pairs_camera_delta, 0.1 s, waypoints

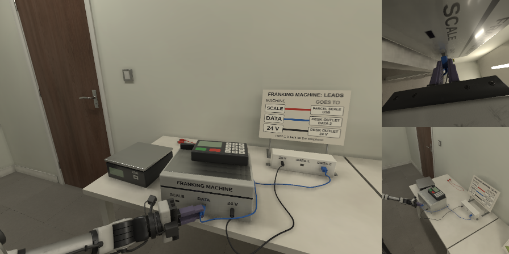R 26 262 552, 95 -12 30, -3 -96 -29, 13. Base. Camera 455, -2 -96 -30

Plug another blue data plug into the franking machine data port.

position x=-1 y=+0 z=+1 rotation rx=-0.4 ry=-0.5 rz=-0.3 grip=-13 | base forward=+0 left=+0 turn_left=+0.0
